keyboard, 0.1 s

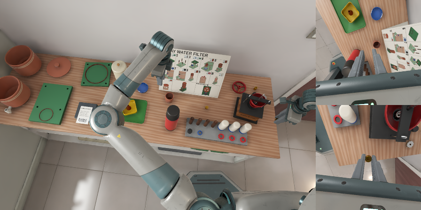R 638 993 346, 0 100 0, 42 0 91, 19. L 15 827 492, 0 100 0, 33 0 95, 25. Base. Camera 1827, 0 92 40, 100 0 0

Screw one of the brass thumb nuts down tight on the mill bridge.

R> r10 w1 q10 j1 x19
